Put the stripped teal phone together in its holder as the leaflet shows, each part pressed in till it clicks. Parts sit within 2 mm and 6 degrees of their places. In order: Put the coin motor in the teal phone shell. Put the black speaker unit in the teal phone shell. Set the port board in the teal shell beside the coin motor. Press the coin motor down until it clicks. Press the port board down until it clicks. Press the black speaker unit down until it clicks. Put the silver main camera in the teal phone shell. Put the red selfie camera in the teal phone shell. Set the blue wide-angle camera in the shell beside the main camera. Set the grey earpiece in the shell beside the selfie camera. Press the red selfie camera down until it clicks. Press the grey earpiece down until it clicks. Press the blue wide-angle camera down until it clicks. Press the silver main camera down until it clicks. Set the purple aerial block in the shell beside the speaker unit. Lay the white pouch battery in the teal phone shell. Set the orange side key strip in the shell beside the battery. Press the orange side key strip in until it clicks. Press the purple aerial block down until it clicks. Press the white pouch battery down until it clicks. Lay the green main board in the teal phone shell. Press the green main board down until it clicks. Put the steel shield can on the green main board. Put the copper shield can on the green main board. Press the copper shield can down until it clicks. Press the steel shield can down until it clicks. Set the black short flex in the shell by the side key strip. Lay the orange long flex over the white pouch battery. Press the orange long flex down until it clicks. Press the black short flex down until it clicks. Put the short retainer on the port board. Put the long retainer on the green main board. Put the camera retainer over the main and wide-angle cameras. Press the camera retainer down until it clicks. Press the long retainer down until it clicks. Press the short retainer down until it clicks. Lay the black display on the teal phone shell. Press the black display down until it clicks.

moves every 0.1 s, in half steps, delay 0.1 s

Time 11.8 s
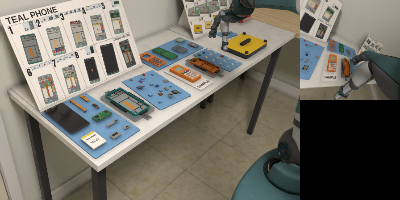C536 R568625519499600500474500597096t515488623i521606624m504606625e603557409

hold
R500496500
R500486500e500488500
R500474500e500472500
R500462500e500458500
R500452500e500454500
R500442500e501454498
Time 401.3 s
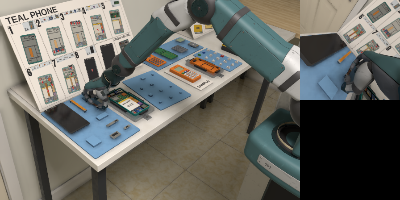C536 R458678480501600502416500554015t517525606i517567607m506544572e535562432

R500472500m500500497
R500460500
R500452500m500500497
R500454500
R500466500
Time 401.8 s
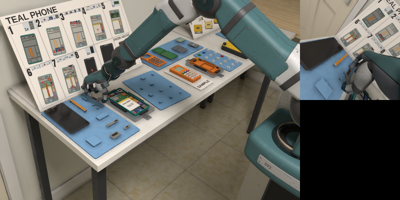C536 R458670480500600502416499554015t517525607i518567608m506544567e537557431

R500482500m500501498
hold
hold
hold
R513502506
R531504513501502498500
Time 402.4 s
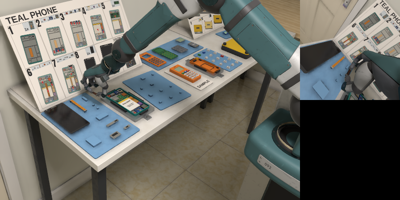C536 R458665480501600502416500554015t517525607i518567608m506545565e539554430

R551506523503504497500
R566508533505504497500
R579510539505504497500
R588512541507506495500
R585512541507506495500
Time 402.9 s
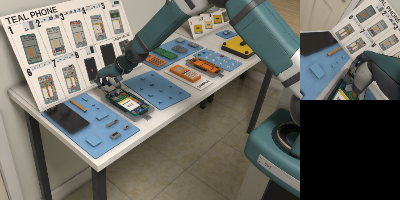C536 R471667486503600505417500556015t517525607i518567608m506545565e544551433

R578514538505506497500
R558518530504504495500
R540520520503502497500
R523522513
R511520506
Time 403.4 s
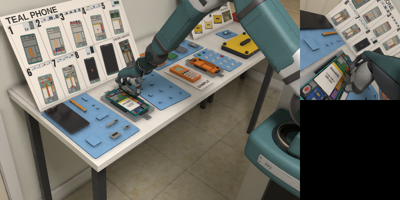C536 R488671494506599508420500560015t517525607i518567608m506545565e549549437

R503514500
R500506500500500500500
hold
hold
R500504500
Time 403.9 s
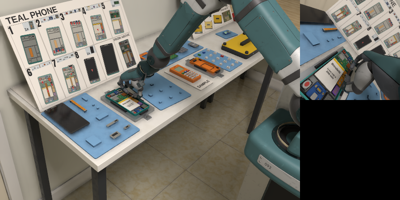C536 R489674495506599509420500560015t517525607i518567608m506545565e549551438

R498508499501498498500
R498510499
R498508499501498498500
R500506500
R500506500
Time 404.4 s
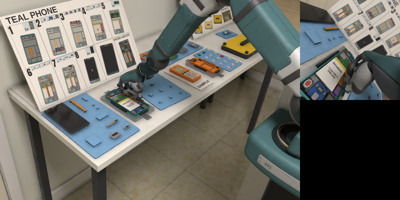C536 R489676495507599509419500559015t517525607i518567608m506545565e548552439

hold
Ri500497499
Rt500501500i500499500
Rt500499500i500501500
Rt500496500i500503500
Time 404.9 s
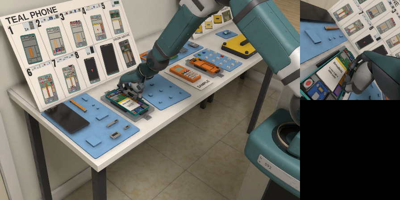C536 R489676495507599509419500559015t517525607i518567608m506545565e548552439

Rt500495501i500504500
Rt500497500
Ri500503501
hold
R500500500i499503501
R500492500
R500484500
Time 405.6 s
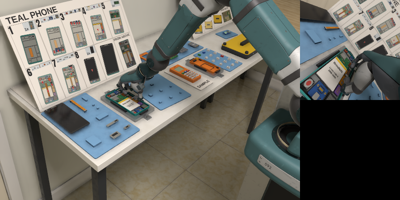C536 R489676495507599509419500559021t517521607i517571608m506545565e548552439

R504474498i500501500m500500502
R508464496m500499505
R511456493i500499500m500500506
R512456492m500500506
R508472496t500501500m500500505
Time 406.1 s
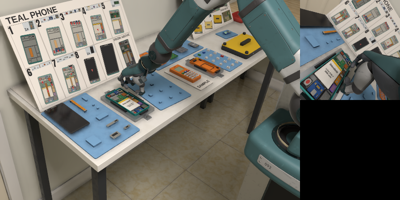C536 R491668494507599510419500559022t517521607i517572608m506544570e551547436

hold
R500498500
hold
B500500501
B500500509
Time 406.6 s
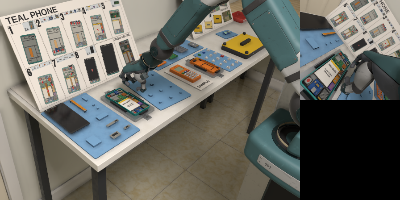C536 R491665493507599510419500559020t517522607i517572608m506544574e553544435

B500500523
B500500541
R498500499 B500500556
B500500567
R498500499 B500500572
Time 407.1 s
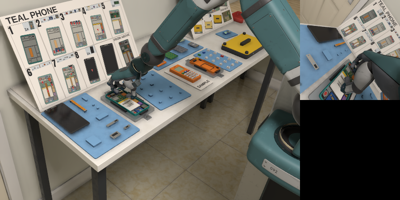C536 R481665478506599510412500548020t517522607i517572608m506544574e549544429

B500500573
B500500569
B500500560
B500500547
B500500531
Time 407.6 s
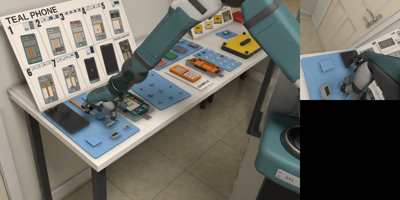C536 R466665446503599511404500526020t517522607i517572608m506544574e544545414

R502500501 B500500514
B496500502
R500500503 B488500499
B478500499
B469500499
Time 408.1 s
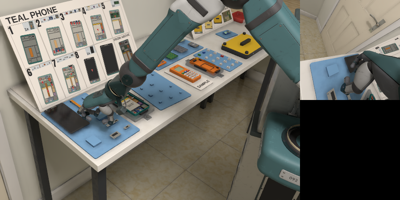C536 R465665443503599512403500523020t517522607i517572608m506544574e544545412

B460500499
B452500500
B445500500
B440500500
B434500500
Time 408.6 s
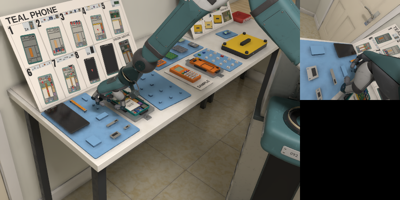C536 R474665465503599512403500523020t517522607i517572608m506544574e552545432

B430500500
B427500500
B426500500
R500500497 B425500500
B426500500
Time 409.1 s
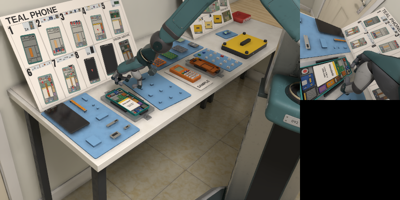C536 R487665499503599512403500523020t517522607i517572608m506544574e565545465

B428500500
B431500500
B435500500
B441500500
B448500500
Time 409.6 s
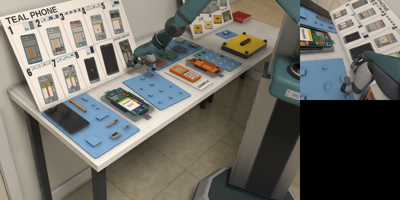C536 R500665532503599512403500523020t517522607i517572608m506544574e578545499

B455500500
B462500500
B471500500
B480500500
B490500500
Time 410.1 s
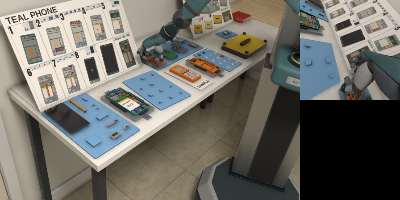C536 R508665550503599511403500523020t517522607i517572608m506544574e586545519

hold
hold
hold
hold
R490500487503494500500t500507500i500495500
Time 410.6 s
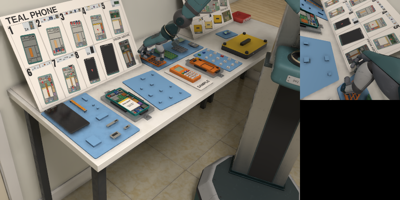C536 R508665552503599512403500523020t517522607i517572608m506544574e587545522

R476502470504486501500t501510500
R460502454509478502500i501494500
R449504443512474502500t500500499i501494499
R441504431513470503500t500498500i501495500
R437504422515468504500t500499500
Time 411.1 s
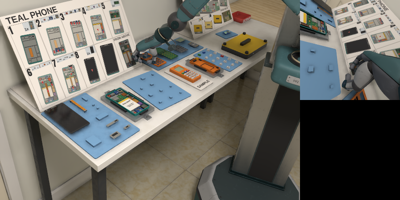C536 R499666542500598518400499507009t518530607i518564608m506544574e584547518

R435502421515466504500t500502500
R435502421515466504500t500500499i500498499
R434504420515468504500t500503498i500496498m500500498
R432504419515468507500t500501499i500499499m500500501
R432506416515468507500t500503499i500498499m500500499
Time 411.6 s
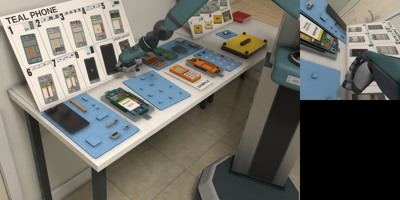C536 R482667523490595530403497477006t518531605i518560607m506544573e577553509

R432506416515468507500t500501501i500502501m500500502
R430504414516468508500m500500501
R432504416516470508500
R430504414516470508500
R430504414516470508500
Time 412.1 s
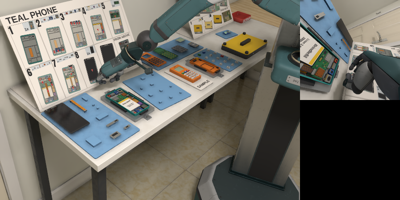C536 R464668503475589538413497451005t518533606i518562608m506544574e570563500

R430504414515472510500
R434506417515474510500
R438506424515476510500
R446506433514478509500
R461510453509486508500
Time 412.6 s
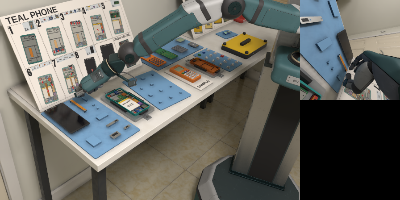C536 R446669483459581543427500432005t518533606i518562608m506544574e564579491

R474516468506490505500
R489512485
hold
hold
R501500498
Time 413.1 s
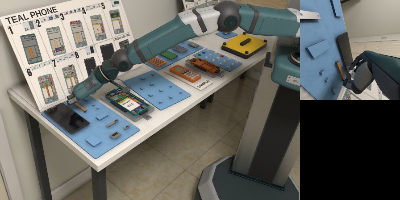C536 R441671478455578543431500427005t518533606i518562608m506544574e562589488

hold
hold
R499512502
R497524503502500501500
R499528504
R497520503
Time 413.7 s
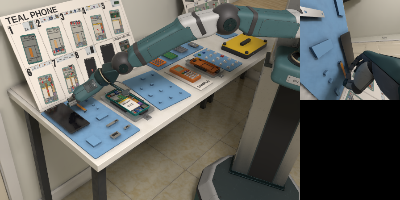C536 R441674478454578543432500427005t518533606i518562608m506544574e562591488

R499514502
R500510500
hold
hold
Rt500505500i500495500
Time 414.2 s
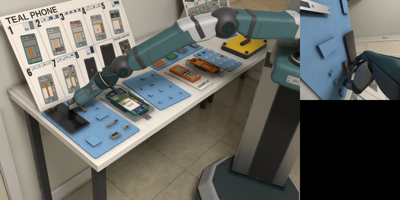C536 R441677479454577544432500427005t518533606i518562608m506544574e561594488

hold
Ri500495500
Ri501495500
Ri501495500
Rt500497499i500499499
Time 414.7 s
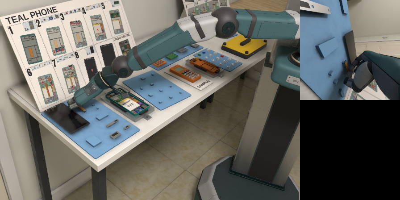C536 R441677479454577543432500427000t518537607i519556609m506544574e561594488

Rt500500498i500498498m500500498
Rm500500497
Rt500503499i500497499m500500497
R500496500m500500497
R500492500m500500497
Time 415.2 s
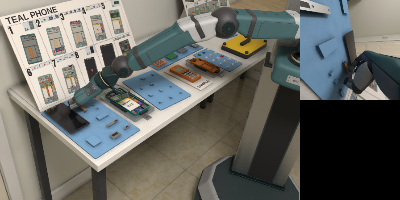C536 R441677479454577544432500427000t517535606i519555608m506544571e561594488

R500484500m500500497
R500476500i501497498m500500497
R500466500m500500497
R500456500
R500452500
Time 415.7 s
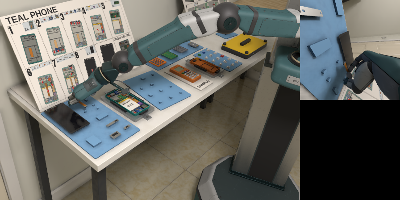C536 R441671479454577544432500427000t517535606i519554608m507544567e562591488

R500456500
R500474500
R500490500500500500500
hold
R500500500
R504500501
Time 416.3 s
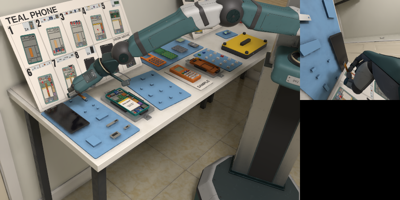C536 R441664478454577543432500427000t517535606i519554608m507544566e563585488

R517502501
R533502504
R556506507498502499500
R575508510
R590510510497502497500
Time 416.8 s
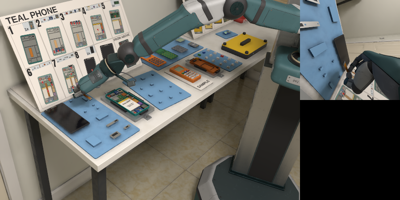C536 R447665479454578543431500427000t517535606i519554608m507544566e565577488

R598510510498502496500
R602510511497502495500
R601510513
R596510512498502496500
R588512513498502496500
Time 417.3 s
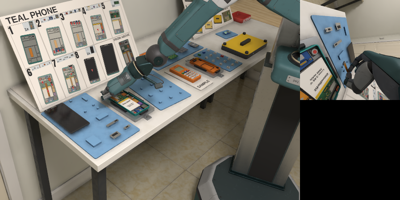C536 R472667481456579542430500428000t517535606i519554608m507544566e573559489

R569516510498502496500
R548518508
R525520505
R509520502498502499500
R502516501
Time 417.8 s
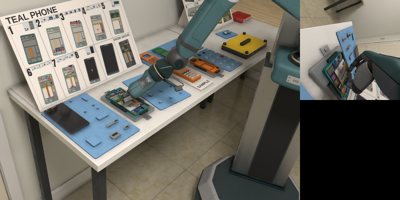C536 R488671483458580542429500429000t517535606i519554608m507544566e576553490

hold
hold
hold
R498504499
R498508499498502499500
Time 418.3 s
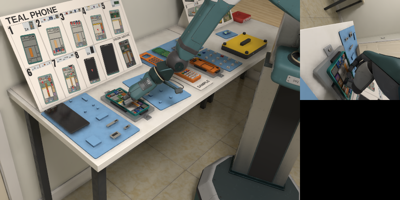C536 R488673483459581542429500430000t517535606i519554608m507544566e576554490

R498510499
R500508500
R500506500
R500504500
Rt501503499
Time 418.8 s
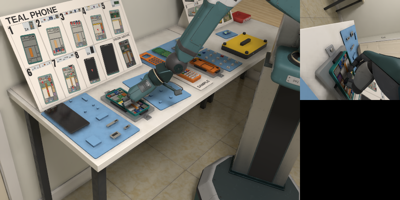C536 R488675483459581541428500430000t517535606i519554607m507544566e575556489

Rt501502499i500498499
Rt500501500i500499500
Rt500499500i500501500
Rt500496501i500504500
Rt500496500i500505500
